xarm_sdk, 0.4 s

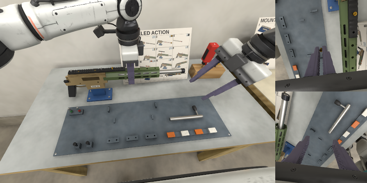R 399 -264 1022, 16 34 -92, -90 -32 -28, 66. L 488 -17 1001, -1 -1 -100, 100 0 -1, 8. Base. Head -6 51. Camera 146 -8 1345, 63 -7 -78, -10 -99 0
right.set_servo_cartesian([399.4, -264.4, 1022.3, -163.3, 15.1, -65.9])
right.set_gripper_position(440)
left.set_servo_cartesian([487.9, -16.9, 1001.5, -179.3, 0.3, 89.9])
left.set_gripper_position(54)
base.move(0.0, 0.0, 0.0)
head.move(-5.9, 50.9)

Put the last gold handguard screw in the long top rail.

right.set_servo_cartesian([399.5, -264.5, 1022.6, -163.3, 15.1, -65.9])
left.set_servo_cartesian([561.1, 15.7, 1031.3, -179.8, 0.2, 89.9])
left.set_gripper_position(1)
